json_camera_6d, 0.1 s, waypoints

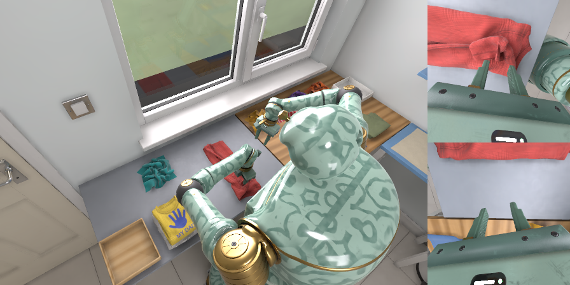R 244 -15 1182, -16 68 71, -73 -57 38, 45. L 138 169 1095, 3 57 82, 49 71 -51, 37. Base. Camera 1049, 5 -61 -79
{"right": {"position": [0.244, -0.015, 1.182], "rotation": [-0.665, 0.459, -0.589, -0.730, -0.566, 0.383], "gripper": 0.045}, "left": {"position": [0.138, 0.169, 1.095], "rotation": [0.872, -0.417, 0.257, 0.489, 0.711, -0.505], "gripper": 0.037}, "base": [0.000, 0.000, 0.000]}

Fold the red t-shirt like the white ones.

{"right": {"position": [0.251, -0.012, 1.181], "rotation": [-0.688, 0.428, -0.586, -0.706, -0.582, 0.404], "gripper": 0.046}, "left": {"position": [0.139, 0.169, 1.096], "rotation": [0.848, -0.450, 0.279, 0.529, 0.688, -0.497], "gripper": 0.037}, "base": [0.000, 0.000, 0.000]}
